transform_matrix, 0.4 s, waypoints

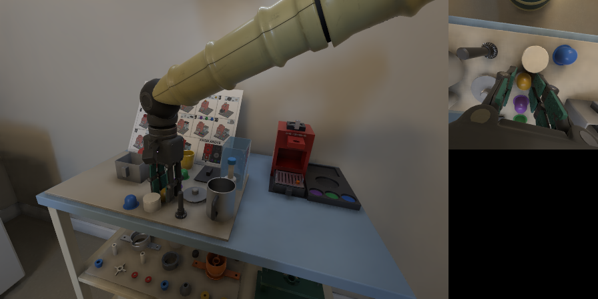R 688 -9 36, 1 0 -100, 21 98 0, 35. Camera 279 -238 341, 91 18 -38, 22 -97 7
matrix: -0.978 0.210 0.006 0.688 0.210 0.978 -0.002 -0.009 -0.006 -0.001 -1.000 0.036; gripper: 0.035

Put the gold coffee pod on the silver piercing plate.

matrix: -0.980 0.201 0.010 0.687 0.201 0.980 -0.003 -0.008 -0.010 -0.001 -1.000 0.036; gripper: 0.020
